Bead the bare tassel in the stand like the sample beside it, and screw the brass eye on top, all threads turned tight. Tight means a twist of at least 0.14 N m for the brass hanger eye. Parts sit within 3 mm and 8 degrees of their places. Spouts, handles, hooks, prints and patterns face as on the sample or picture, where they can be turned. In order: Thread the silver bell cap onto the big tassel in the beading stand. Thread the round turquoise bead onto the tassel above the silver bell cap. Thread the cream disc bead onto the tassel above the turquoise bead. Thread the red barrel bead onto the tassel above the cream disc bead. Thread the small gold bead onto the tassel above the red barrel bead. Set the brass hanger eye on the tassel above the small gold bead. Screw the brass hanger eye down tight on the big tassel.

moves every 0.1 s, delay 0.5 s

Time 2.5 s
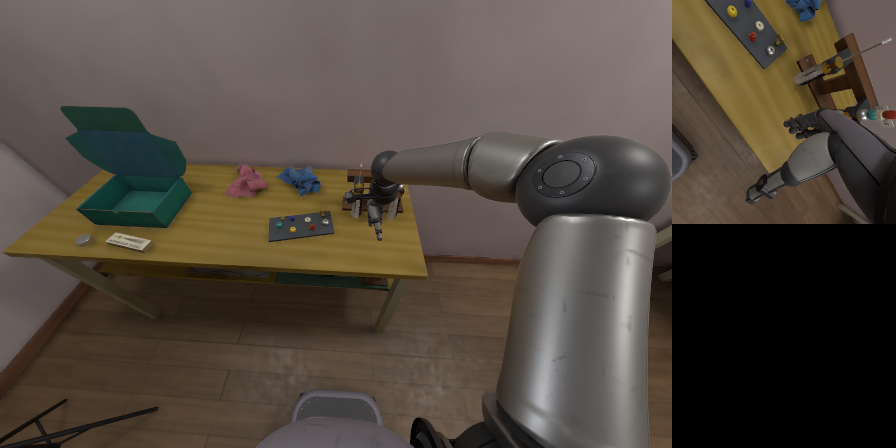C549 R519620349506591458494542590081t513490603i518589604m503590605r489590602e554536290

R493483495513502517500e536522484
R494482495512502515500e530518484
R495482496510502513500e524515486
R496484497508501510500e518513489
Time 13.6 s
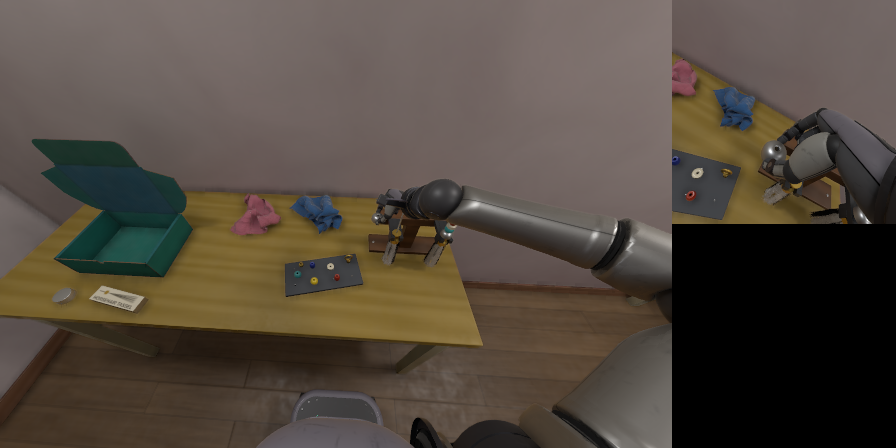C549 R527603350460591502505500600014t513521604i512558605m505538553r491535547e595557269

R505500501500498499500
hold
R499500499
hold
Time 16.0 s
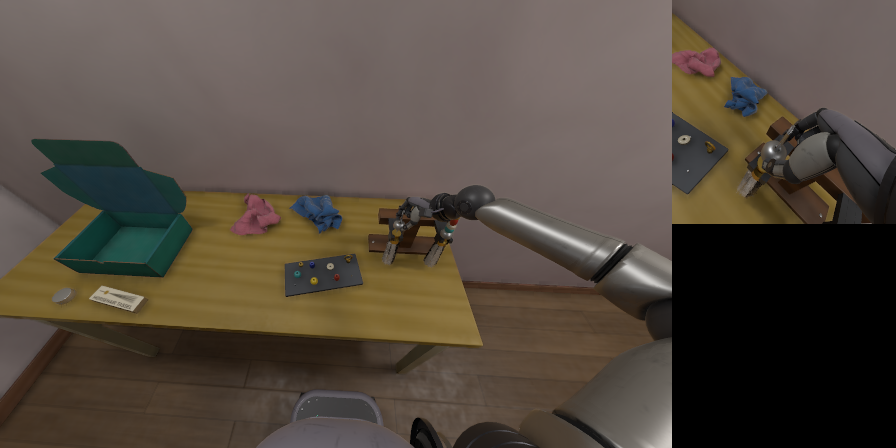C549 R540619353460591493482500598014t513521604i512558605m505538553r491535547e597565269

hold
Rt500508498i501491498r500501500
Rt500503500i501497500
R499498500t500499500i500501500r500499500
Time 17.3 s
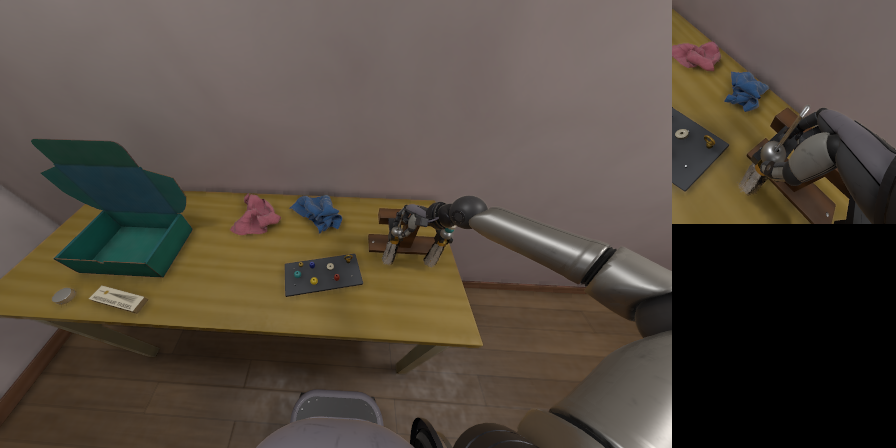C549 R540625353460591493482500598022t513516605i512563605m505538553r491535548e596567270

R499487499r500500501
R498474499
R498461499
R498448499
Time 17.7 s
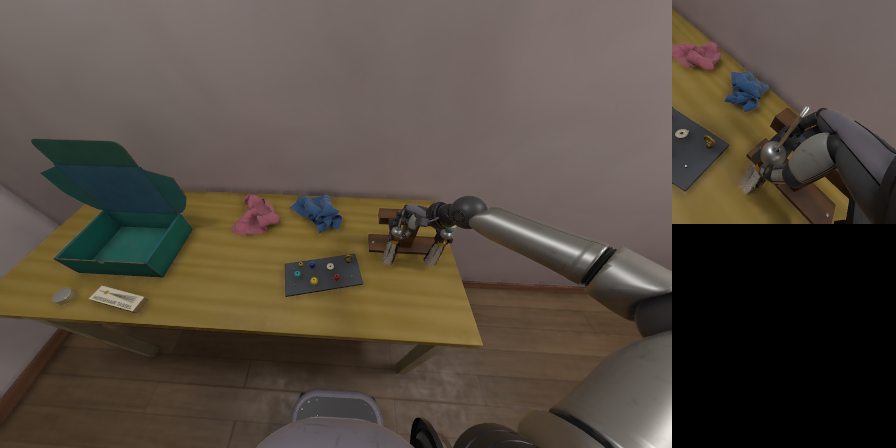C549 R540625353460591493482500598025t513514605i512565605m505537560r491534554e596567270

R497442499500499500500
R486445498500496500500e497486500
R472454497500493500500e492487509
R456474496500488500500
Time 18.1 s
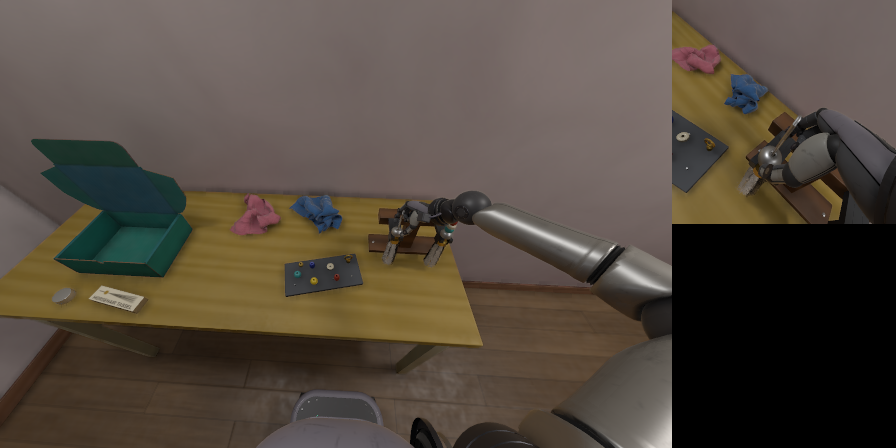C549 R540618353460591493482500598025t513513605i512565605m505536562r491534555e597564269

R447493495500483500500
R441513494500481500500
R441527494500481500500
R442537494499482500500e477511533
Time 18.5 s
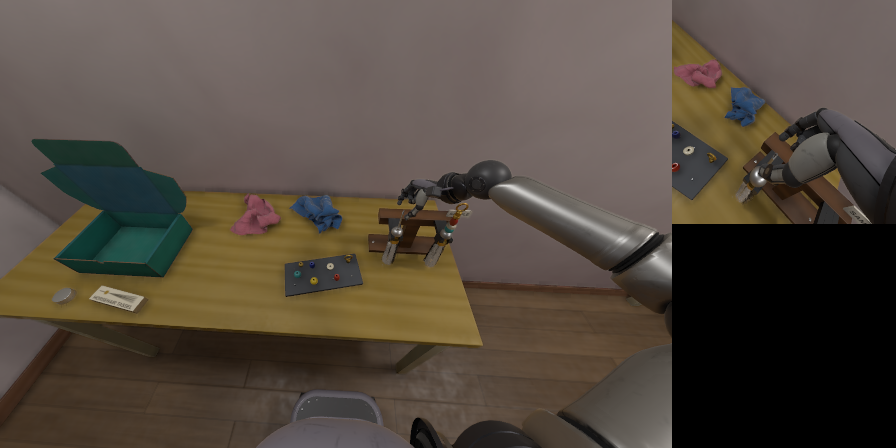C549 R536600353460591492479499598025t513513605i512565605m505536562r491534555e596560269

R444543494500484500500
R446546495500485501500
R448548494500485501500
R449548494500484500500
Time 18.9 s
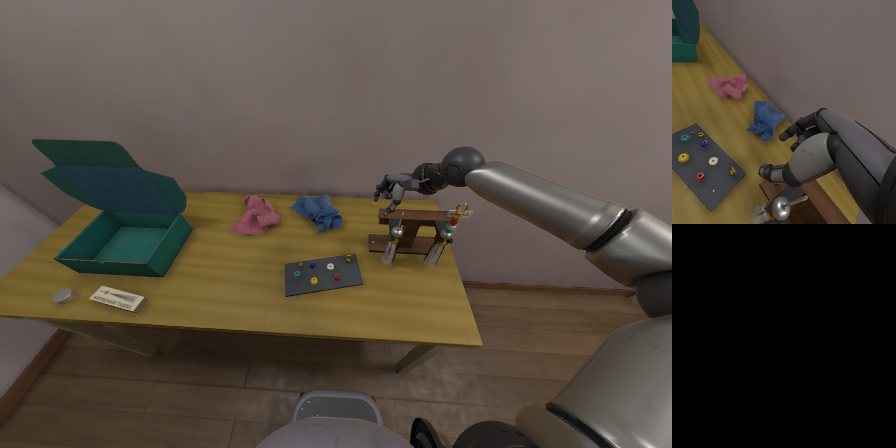C549 R518601351463592484460500592025t513513605i512565605m505536562r491534555e590558277

R449549494500484500500
R449549494501483500500e464536527
R449549494501483500500
R450550494500484500500
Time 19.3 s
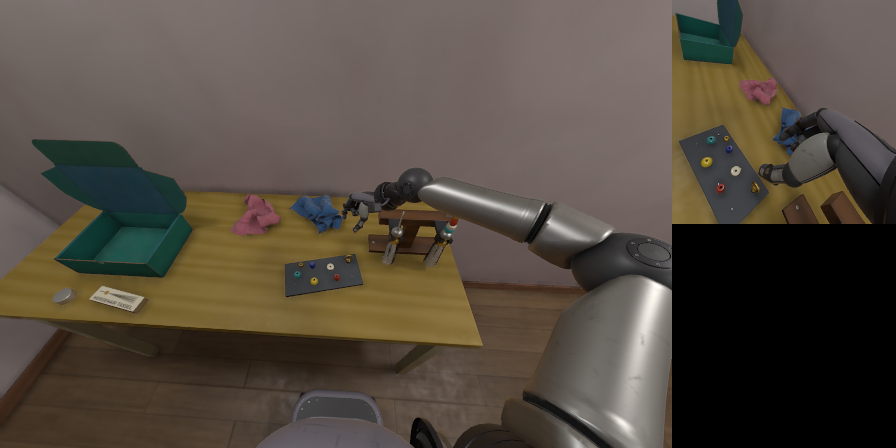C549 R503615349466591478445500584025t513513605i512565605m505536562r491534555e583561285

R452551495500484500500
R458549495500485500500
R466546496501486500500
R476537497501489500500
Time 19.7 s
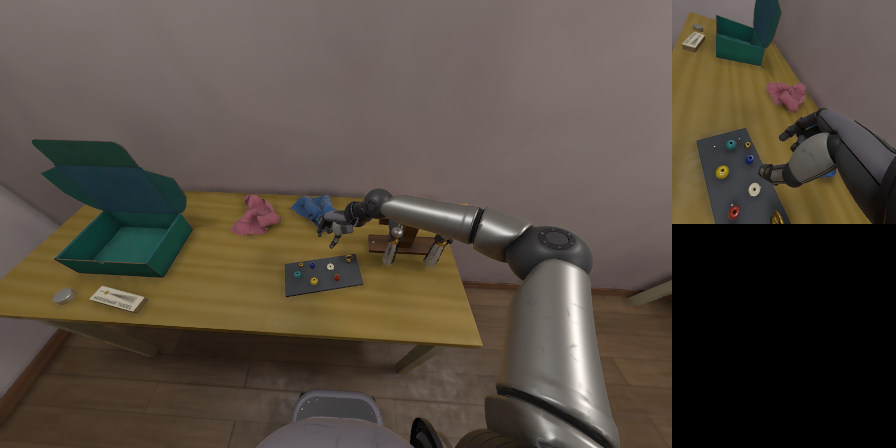C549 R484634346472591471428500570025t513513605i512565605m505536562r491534555e568574297

R484527497501491500500
R492515498
hold
hold
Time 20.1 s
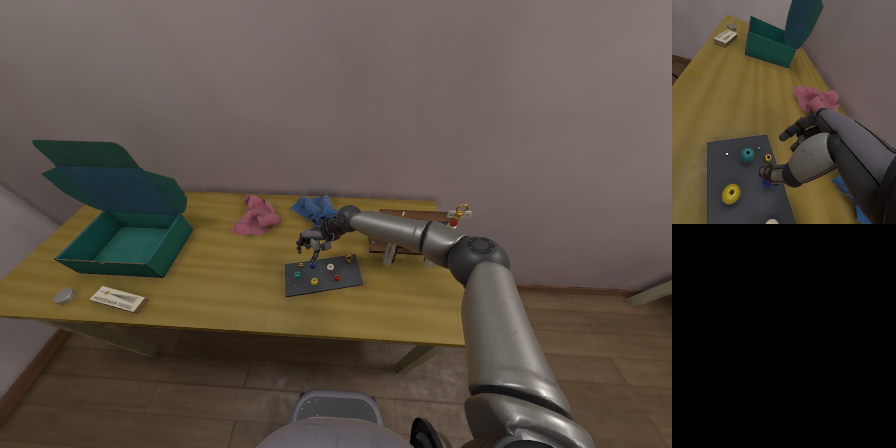C549 R471649345477591466418500557025t513513605i512565605m505536562r491534555e556585302

hold
hold
hold
hold
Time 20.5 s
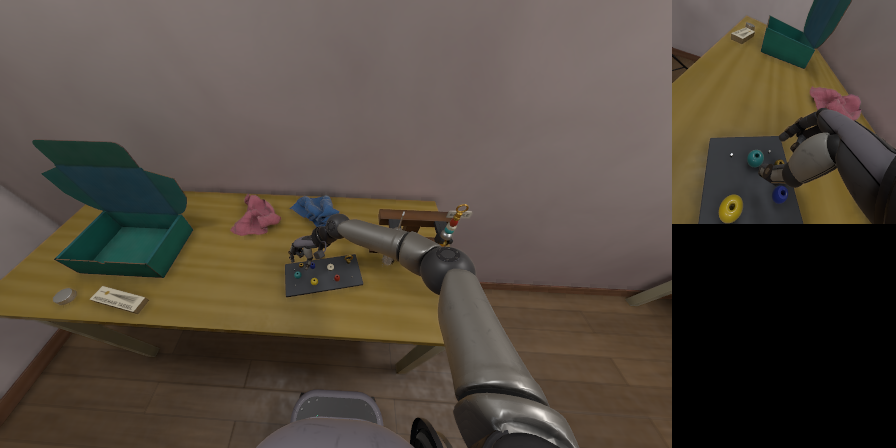C549 R466658344480591465413500549025t513513605i512565605m505536562r491534555e547593302

hold
R500499499
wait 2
R498504497t500503500i500497500
R497509494t500508499i501493499m500500498r500500499
R495515490t500503500i500497500m499500500r500500501
R494518489
R495518491t500498500i500502500m500500501r500500501e497515497
R496516494i500501500e497514497
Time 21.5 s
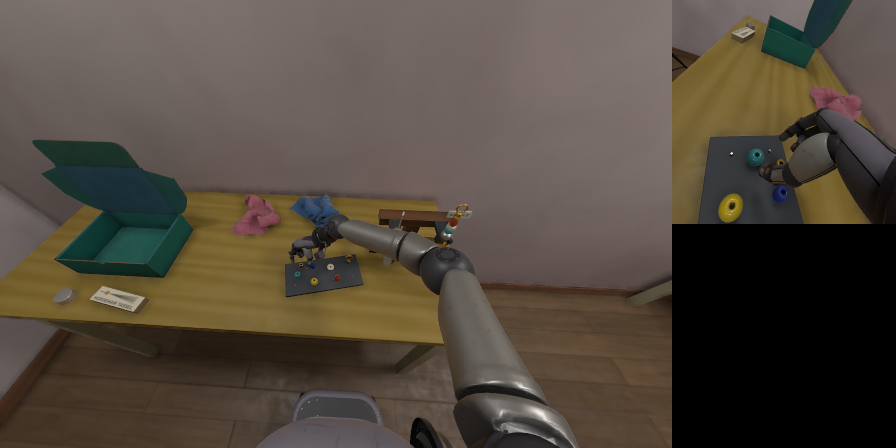C549 R466658344480592465413500549025t513513605i512565605m505536562r491534555e547594302

R498513496t500499500e498512497
R499511498e497508498
Re497505499
hold
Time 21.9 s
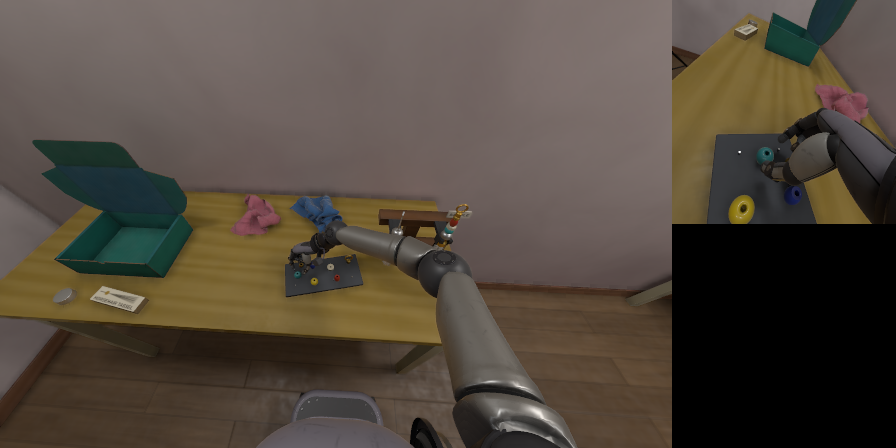C549 R465664341481592465413500549019t513517604i513562605m505536562r491534556e546597301

hold
hold
Rt500504500i500496500
Rt500505500i500495500
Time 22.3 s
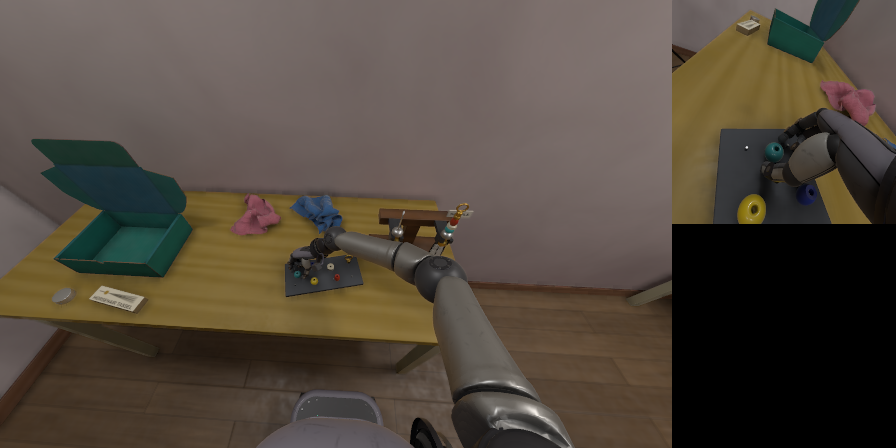C549 R464667340480592465413500549020t513516604i513562605m505536562r491534556e545599301

Rt500505500i500495500
Rt500504500i500495500
Rt500504500i500495500
Rt500504500i500495500
Rt500501500i500498500
Rt500505499i500495499m500500499r500500499
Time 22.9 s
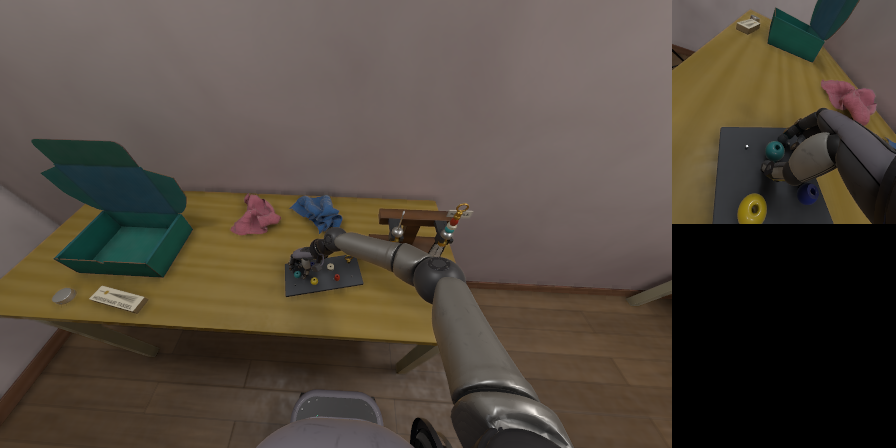C549 R464668340480592465413500549015t513520604i513559605m505536562r491534556e545600300

Rt501509497i502491497m500500497r500500497
Rt501511497i502489496
Rm500500497
R499493499t501512497i501489497m500500497r500500498
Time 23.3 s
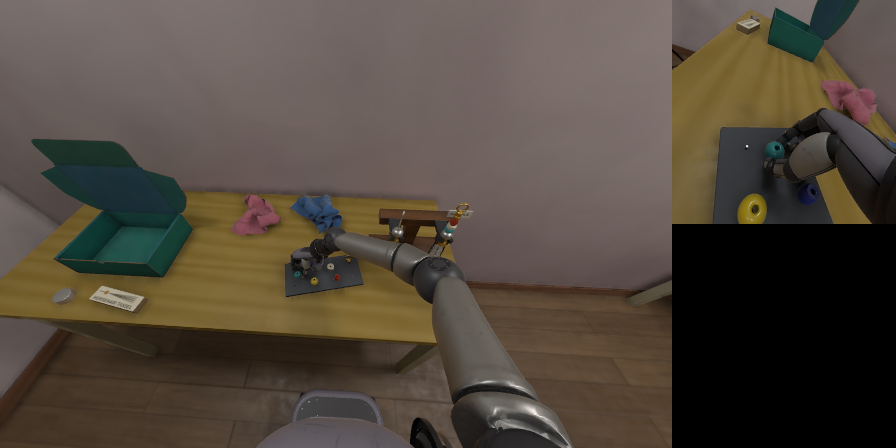C549 R464668340480592465413500549011t513522605i513556606m505536562r491534556e545600300

R500484499r500500498
R501471499500502500500m500500497r500500498
R505461500500504500500
R514452501499508500500m500500497r500500498
